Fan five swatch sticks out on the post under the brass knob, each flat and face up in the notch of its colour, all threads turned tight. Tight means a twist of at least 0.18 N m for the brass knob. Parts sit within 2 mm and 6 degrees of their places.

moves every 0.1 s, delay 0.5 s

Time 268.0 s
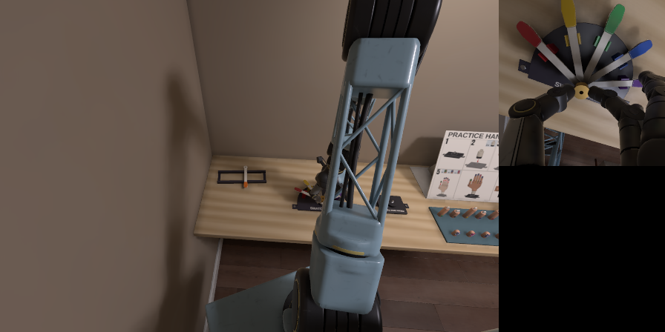C547 R577702392500600500596500528019t500477675i530595676m500519677r470597676e552528349

hold
hold
hold
Rt500522491m500469486r500499500
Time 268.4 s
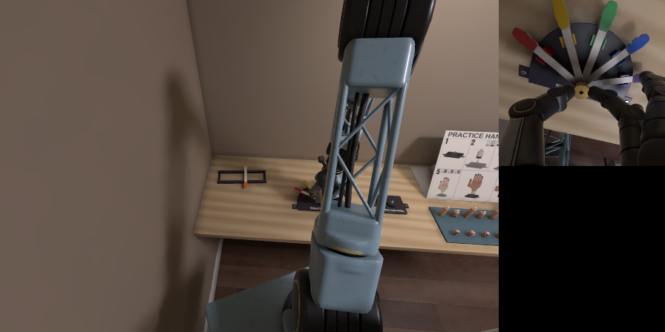C547 R577702392500600500598500522019t500477675i530595676m500519677r470597676e551528350

R500499500t500510497m500486495
Rt500499500m500499500r500501500
Rm500501500r500501500
hold
Rt500500499
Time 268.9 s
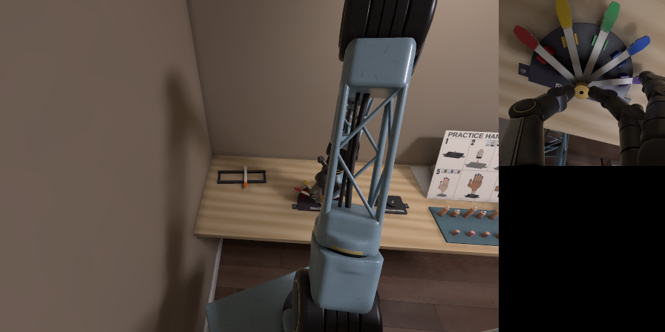C547 R577702392500600500597500524020t500477676i530595676m500520677r470596676e551529350

Rt500499499m500501499
Rt500498499m500502499
Rt500498500
hold
R500498500t500497501i500510495m500503501r500509495
R500491500t500496500i500517491m500505501r500515491
R500481501t500497500i500517490m500504501r500516490
R498468505503500499500t500495500i500516489m500506500r500514490
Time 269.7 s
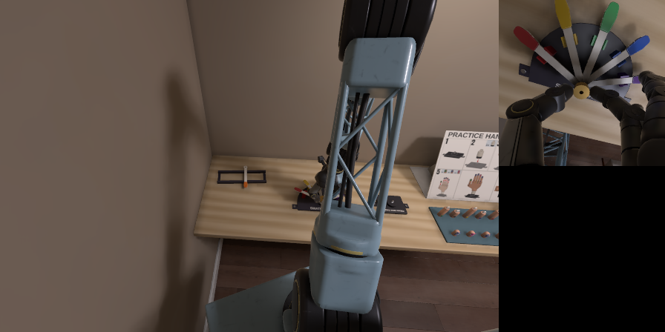C547 R577702392500600500597500523026t500474675i530595676m500523677r470598676e550528350

R495459511507500498500t500493500i500514489m500508500r500513490
R491455520514500496500t500490500i500511492m500510500r500510492
R488456529519500495500t500488500i500507495m500511500r500507494
R485457534522500495500t500488500m500512500
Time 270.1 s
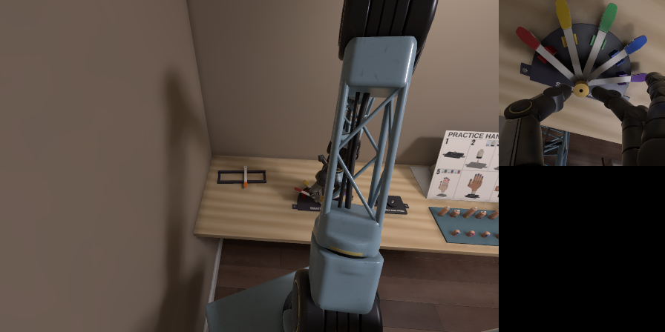C547 R577699392500600500597500523033t500471676i530607670m500526678r470608670e550528348

R485458534522500494500t500488500m500512500
R486461532521500494500t500487500m500512500
R487465530520500495500t500487500i500501499m500512500
R491474523515499496500t500488500m500511500
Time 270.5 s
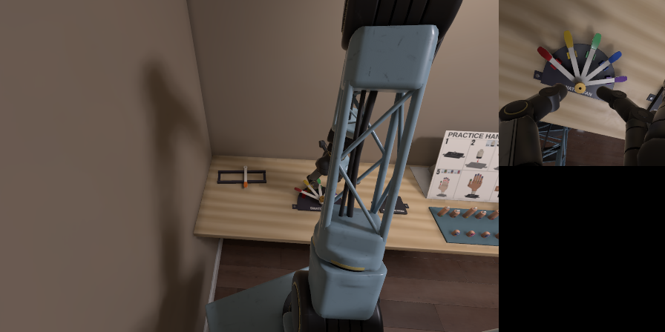C547 R574682398504599515597493522049t500463676i530623658m500535678r470622659e545518334

R494482514510500498500
R495491507506500499500i500502498
hold
hold
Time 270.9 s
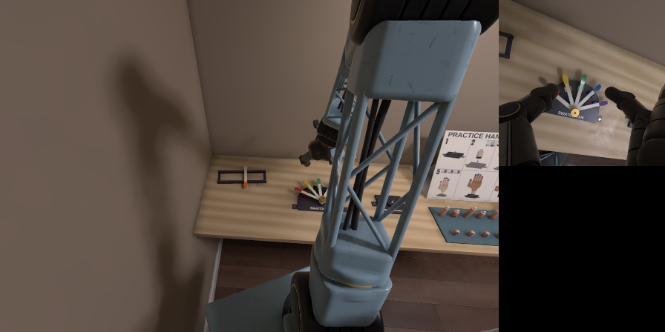C547 R569665413512589544596479518077t500449676i530623658m500550678r470625657e542510318

hold
R500500500i500503497
hold
hold
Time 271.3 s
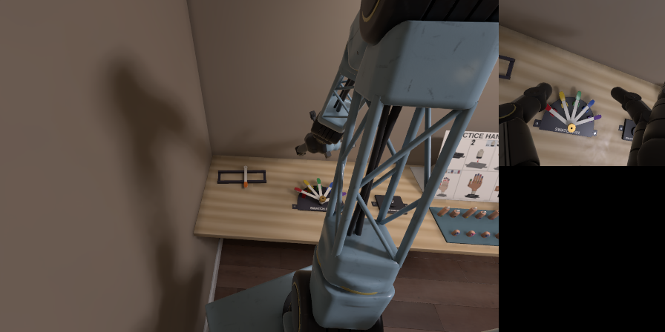C547 R566658419514582556595473515095t500440676i530623659m500558678r470625657e542508313

hold
hold
hold
hold
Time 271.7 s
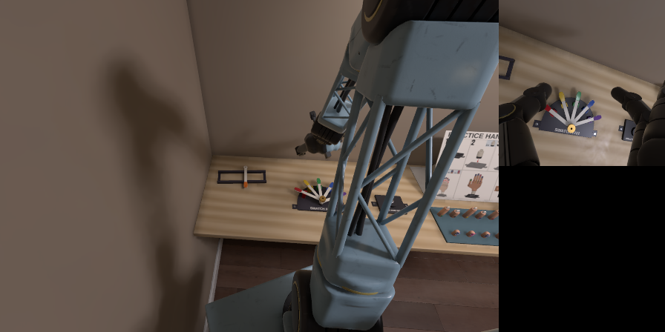C547 R566658419514582556595473515096t500440676i530623659m500558678r470625657e543508313

hold
hold
hold
hold
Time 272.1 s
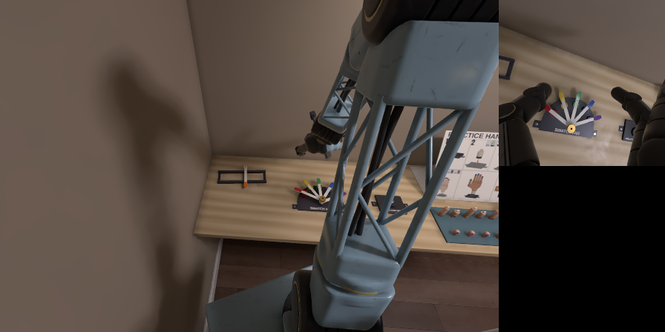C547 R566658419514582556595473515096t500440676i530622659m500558678r470625657e543508313

done
